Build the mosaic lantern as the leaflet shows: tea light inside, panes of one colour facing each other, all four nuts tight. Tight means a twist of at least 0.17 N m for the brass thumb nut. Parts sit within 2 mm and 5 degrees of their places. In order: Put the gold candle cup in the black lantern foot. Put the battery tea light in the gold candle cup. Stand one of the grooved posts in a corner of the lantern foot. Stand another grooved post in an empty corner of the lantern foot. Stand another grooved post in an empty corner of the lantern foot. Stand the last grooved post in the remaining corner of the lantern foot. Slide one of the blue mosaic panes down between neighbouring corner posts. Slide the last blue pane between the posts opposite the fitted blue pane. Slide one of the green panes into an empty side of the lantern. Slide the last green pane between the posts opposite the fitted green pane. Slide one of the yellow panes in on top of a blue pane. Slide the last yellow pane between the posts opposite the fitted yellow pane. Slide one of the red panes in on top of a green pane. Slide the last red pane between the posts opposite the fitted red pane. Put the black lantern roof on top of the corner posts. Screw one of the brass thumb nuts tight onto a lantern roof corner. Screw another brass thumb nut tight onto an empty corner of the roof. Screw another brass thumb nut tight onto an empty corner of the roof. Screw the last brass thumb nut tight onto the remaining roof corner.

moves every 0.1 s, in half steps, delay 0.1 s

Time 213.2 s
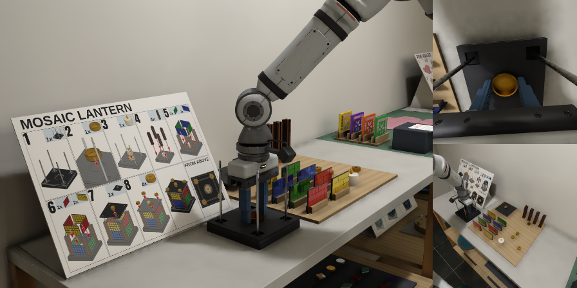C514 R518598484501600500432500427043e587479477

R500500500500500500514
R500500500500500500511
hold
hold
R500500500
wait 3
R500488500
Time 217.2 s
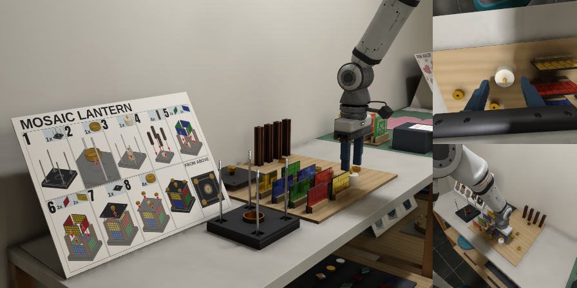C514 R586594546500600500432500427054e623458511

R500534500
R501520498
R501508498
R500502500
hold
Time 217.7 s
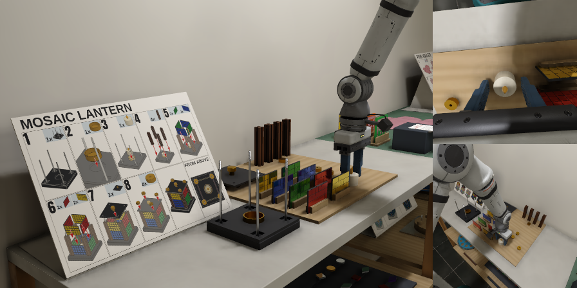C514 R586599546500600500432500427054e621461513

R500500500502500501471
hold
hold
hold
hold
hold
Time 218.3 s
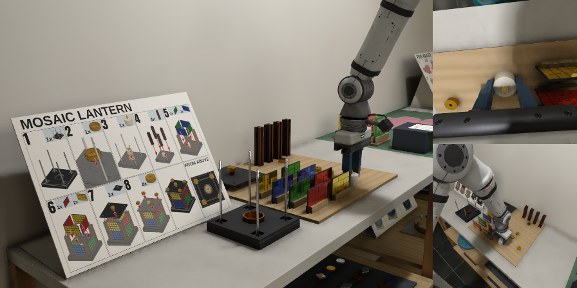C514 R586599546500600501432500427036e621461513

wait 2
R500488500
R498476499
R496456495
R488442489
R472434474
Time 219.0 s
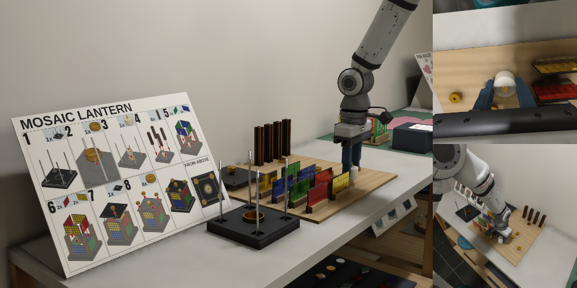C514 R585591545500600501432500427036e625457508

R454434458
R435442439
R421450426
R412454420497500500500
R409456418
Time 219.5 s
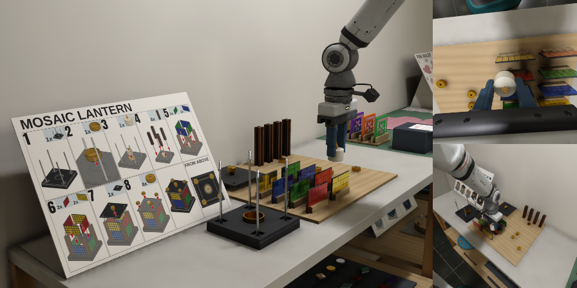C514 R568576529500600501432501427036e624452495

R410456416
R410456416
R409456418
R409458418
R410458416
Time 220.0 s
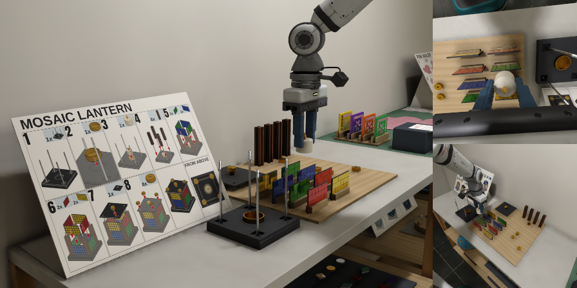C514 R545565508500600500432500427036e617453485

R412458417
R412460420
R417466424
R431476436
R447488451
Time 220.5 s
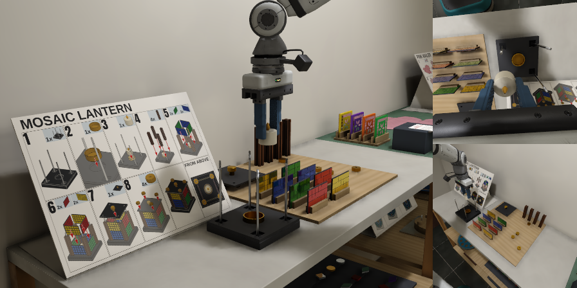C514 R523555488500600500432500427036e607459477

R468498469
R485506484
R495506494
hold
hold
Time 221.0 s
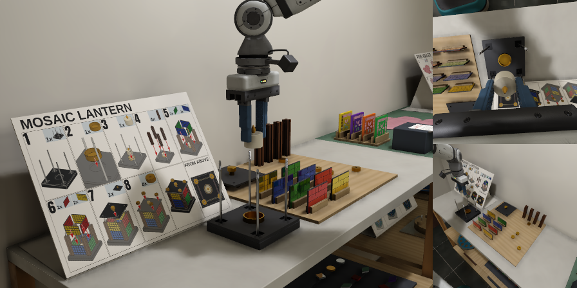C514 R518556484500600500432500427036e603462475

hold
R500504500
R500514500
R500530500
R502546501
R502564501
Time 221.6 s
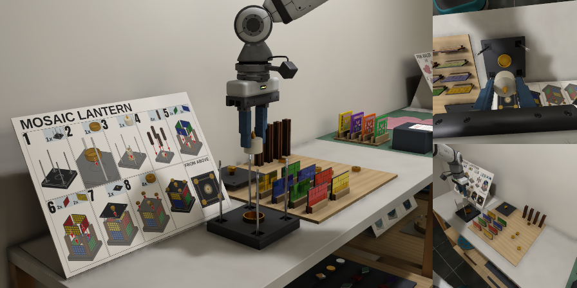C514 R518561484500600500432500427036e601463476

R501576498
R501582498
R501582498
R500576500
R500566500
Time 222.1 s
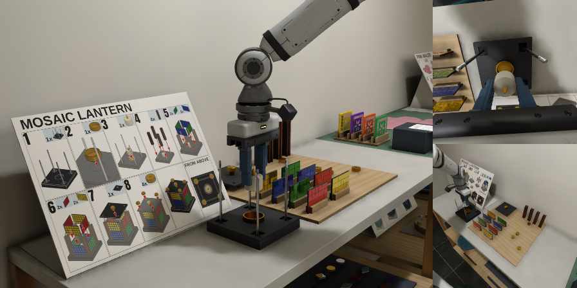C514 R518582484500600500432500427036e594471476

R500546500
R502528501
R500512500
hold
hold
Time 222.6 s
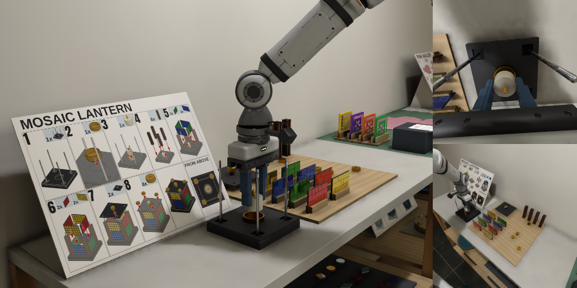C514 R518589484500600500432500427036e591474477

hold
R502506501
R500514500
R500520500
R500520500502500501500
R500514500
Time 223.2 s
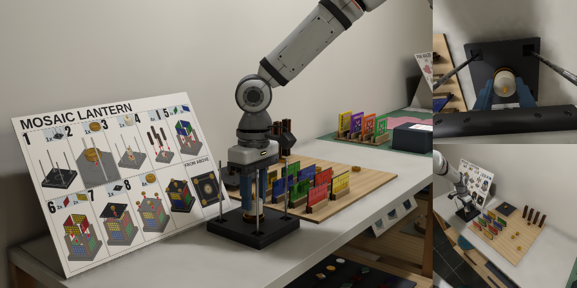C514 R518592484500600500432500427036e590476477

R501508498
R500504500
hold
hold
hold
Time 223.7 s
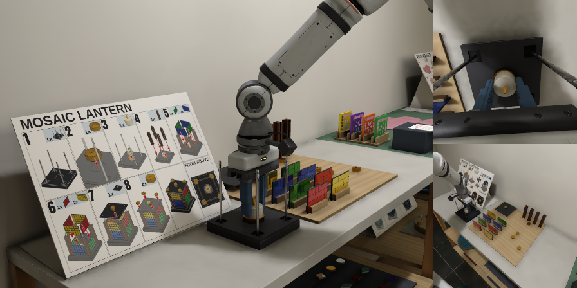C514 R518594484500600500432500427036e589476476

R500508500
R500514500
R500512500
hold
hold
R503502500500500500514
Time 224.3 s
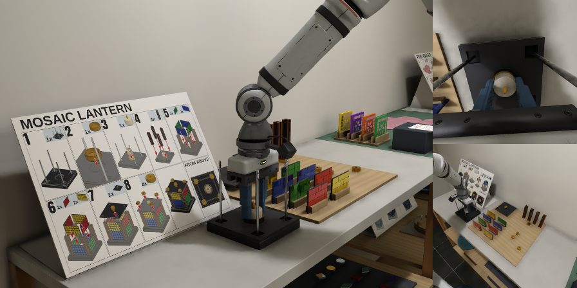C514 R518596484500600500432500427036e588477477

R503502500500500500512
hold
R500502500
hold
R500498500
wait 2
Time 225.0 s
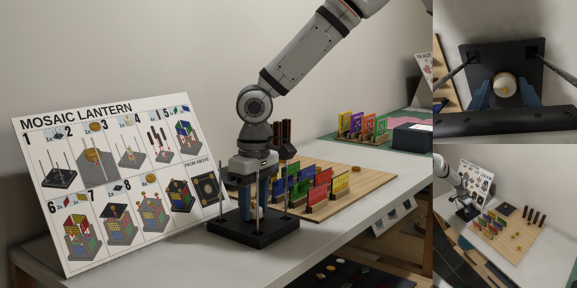C514 R518596484500600500432500427048e588477477

hold
R500488500
R502476501500498500500
R505458506500496500500
R511446516500492500484
R525438534500484500500
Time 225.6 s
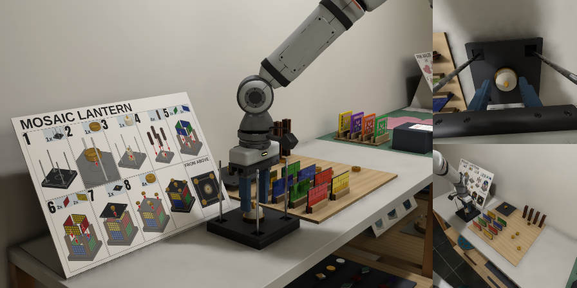C514 R519589485499600500434500425048e592473477

R539442554500472500500
R556454576500460500500
R566468592501452498500
R574474602501448498500
R574474605501446498500
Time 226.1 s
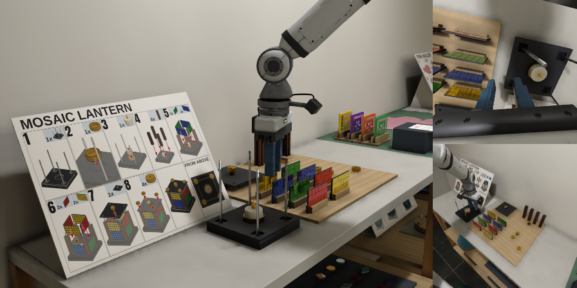C514 R534578505499600500465500406032e605462486

R568476606501446498500
R557478607501446498500
R536478612501448498500
R516478616501452498500
R492480621501456498500
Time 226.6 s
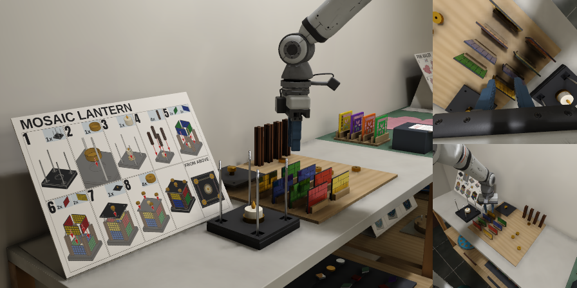C514 R546571533499600500511500401032e613459498

R475482624501456498500
R468484626501458498500
R467482625500458500500
R467482625502458501500
R465482624502458501500
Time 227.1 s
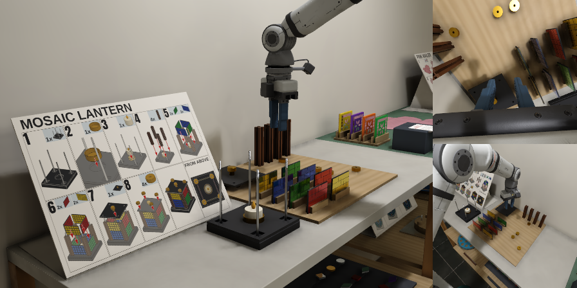C514 R539566566500600499548500412032e607472515

R467488618503460500500
R470496607503464500500
R477506585502472501500
R482516561500480500500
R491520536500488500500
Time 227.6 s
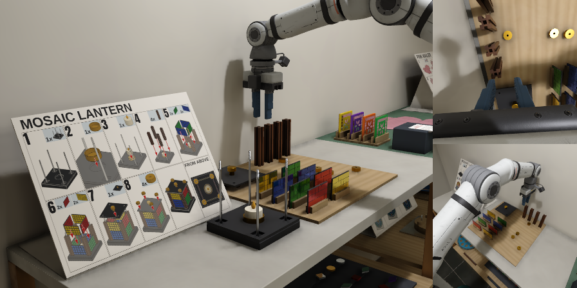C514 R532566591500600499571500430032e600494530

R495518514502494501500
R498508503
R500502500
hold
hold
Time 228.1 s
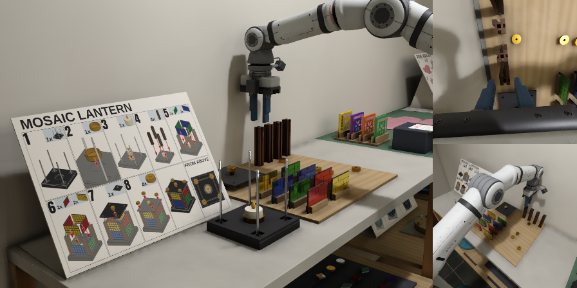C514 R532569593500600500573500432032e599497531

R501506498
R500516497
R497532498
R497542498
R498550499
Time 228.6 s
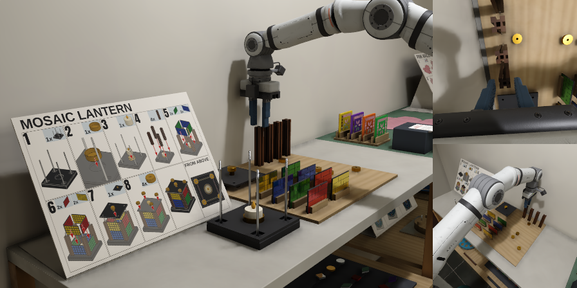C514 R531573593500600500573500432032e599498531

R500548500
R500538500
R500528500
R501516498
hold
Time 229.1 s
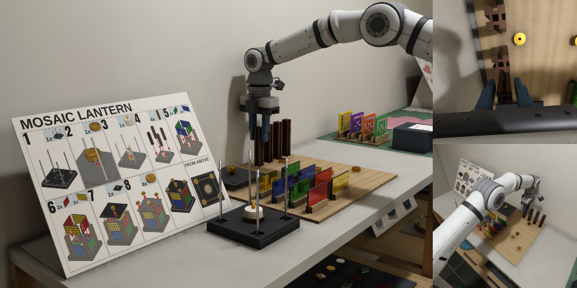C514 R531584593500600500573500432032e598502532

hold
hold
R500500500500500500478
hold
hold
R500498500
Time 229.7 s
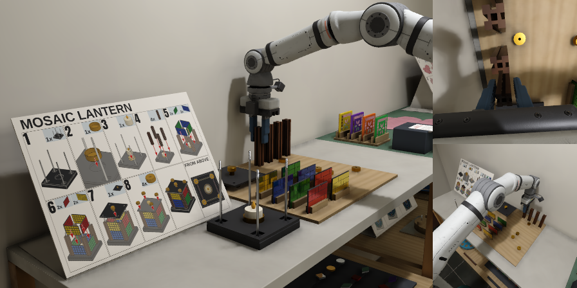C514 R531584593500600500573500432020e598502532

hold
hold
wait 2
R500488500
R500474500
R500452500
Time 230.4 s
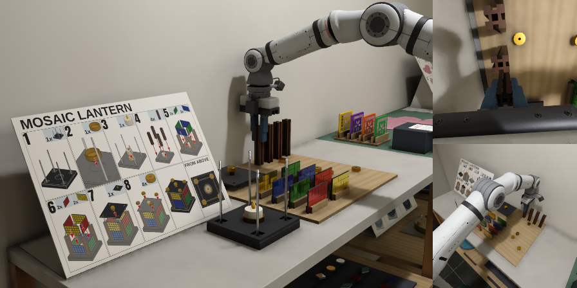C514 R531582593500600500573500432019e598501532

R500436497
R497424488
R491422471
R486432445
R480446420
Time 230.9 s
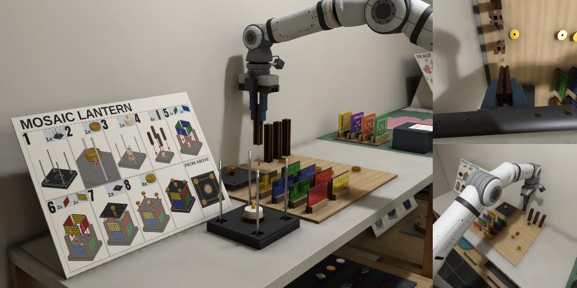C514 R529564587499600500573501432019e599492527

R474462398
R469470385
R469474377
R469474377
R469474377
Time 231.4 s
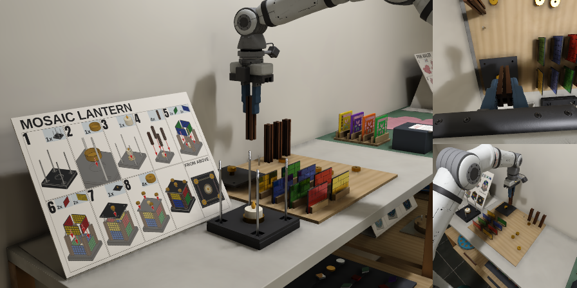C514 R522556558500600501573501432019e599477510

R468476376
R466476375
R468474376
R468474376
R468476376
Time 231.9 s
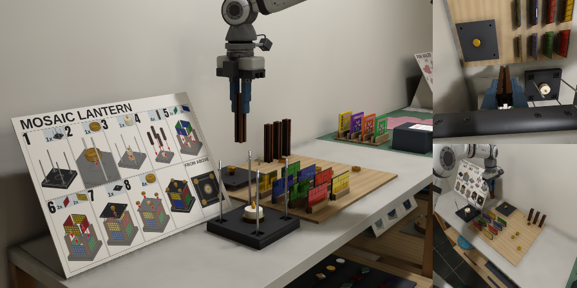C514 R513549525500600501573501431019e598471494

R468476376
R469476377
R470478380
R470482386
R474490404
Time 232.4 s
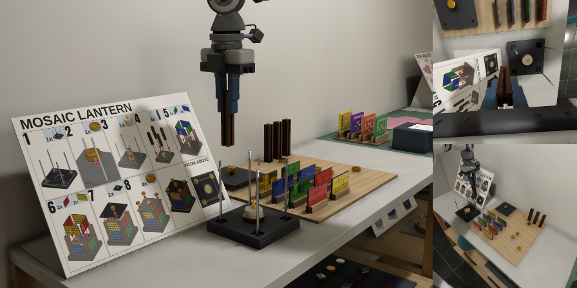C514 R505544497500600501573500432019e596470483

R481498426
R489506454
R494510478
R498506493
hold
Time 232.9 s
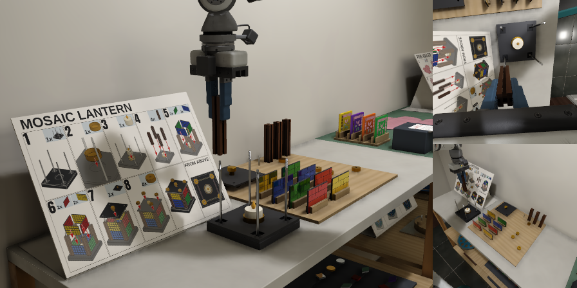C514 R501545483500600500573500432019e592472475

hold
hold
R502506501498500499500
R502512501
R500516503
R500516503
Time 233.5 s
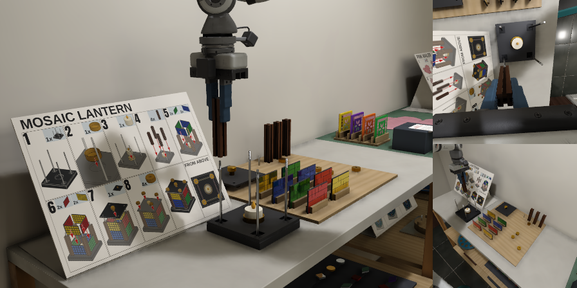C514 R501546483501600500573499432019e592473475

R502514501
hold
R501504498
hold
R500500500
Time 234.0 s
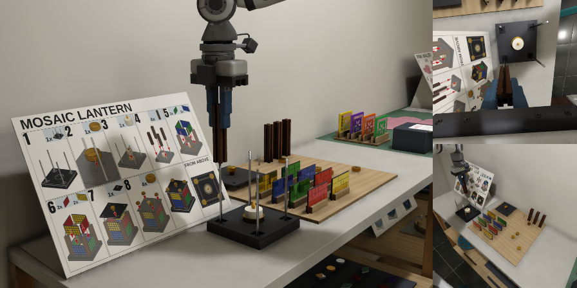C514 R501549483500600499573499432019e592473476

hold
hold
hold
R500514500
R502532501
R500556500
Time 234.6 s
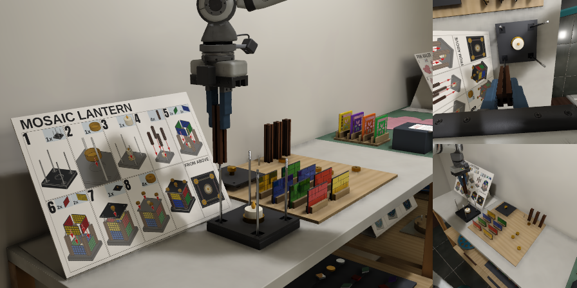C514 R501551483501600500573499432019e591474476

R500572500
R501584498
R501584498
R500582500
R500574500
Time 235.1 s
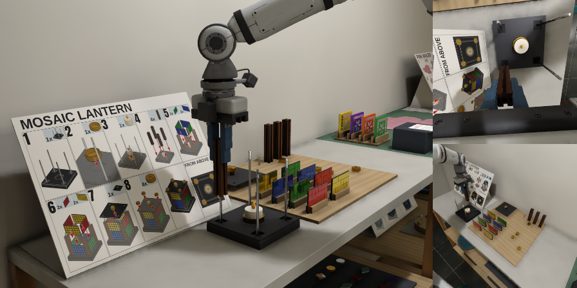C514 R501571483500600500573499431019e587480476

R500556500
R503536500
R503520500
R500512500
hold
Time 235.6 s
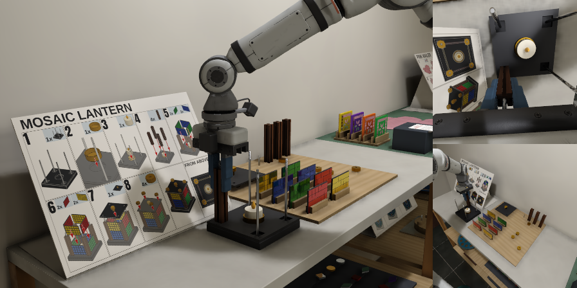C514 R501582483501600500573499431019e584483476

hold
R500502500500498500515
R500502500500498500513
hold
hold
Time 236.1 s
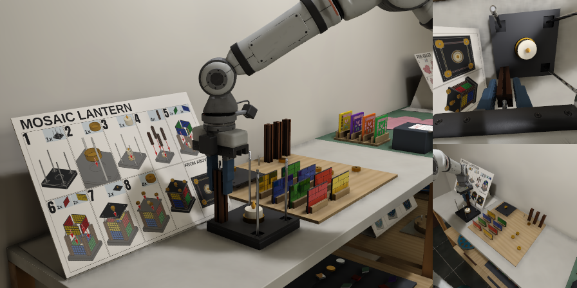C514 R501583483501600500573499432034e584484476

hold
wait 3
R501488498
R501474498
R500454500
R500438503
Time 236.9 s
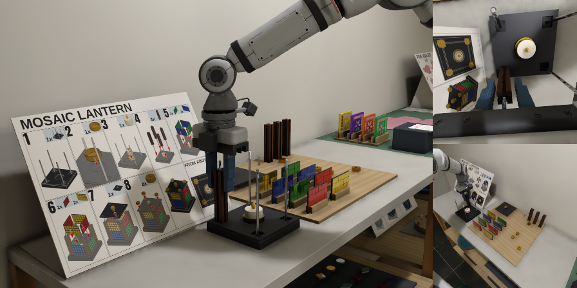C514 R501579483501600500573499432032e585481476

R505428514
R510428527
R518442553
R523462577
R530482600
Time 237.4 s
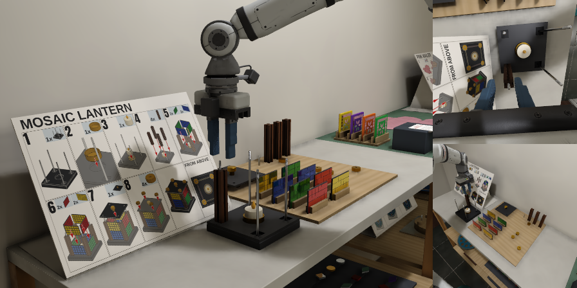C514 R503564489500600500573500432032e590475478

R536494616
R539500621
R538500623
R538500623
R540500624
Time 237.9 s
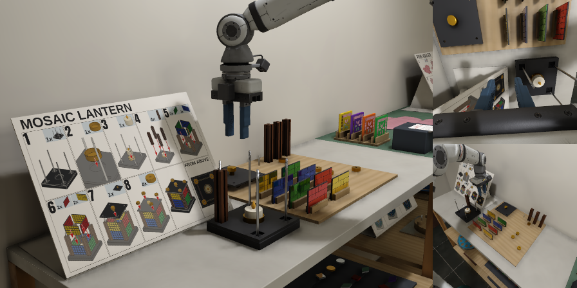C514 R512561518500600499573499432032e595472492

R541502623
R539502621
R538500623
R538500623
R538500623
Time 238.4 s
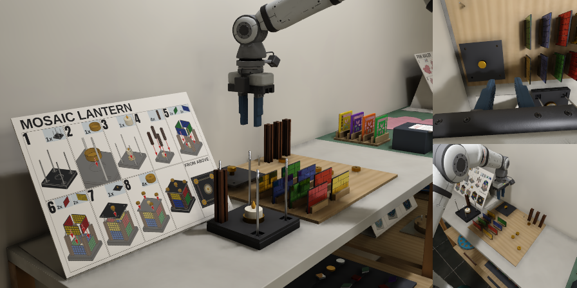C514 R524562553500600499573499432032e600476510

R539502621
R539502621
R539502621
R536506616
R532512604
